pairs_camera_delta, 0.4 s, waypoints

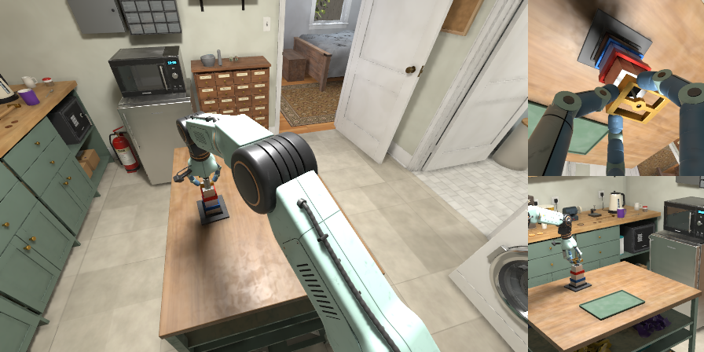R -202 30 792, -7 63 78, -34 -75 57, 32, tips 0 -5 145, 29 16 146, -30 16 146. Base. Head -15 41. Camera 718, 0 -75 -66

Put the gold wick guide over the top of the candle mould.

position x=+1 y=+15 z=+14 rotation rx=-0.3 ry=-0.4 rz=-0.3 grip=-14 thumb thumb_x=+0 thumb_y=+6 thumb_z=-3 index index_x=-18 index_y=-7 index_z=-6 middle middle_x=+18 middle_y=-7 middle_z=-6 | base forward=+0 left=+0 turn_left=+0.0
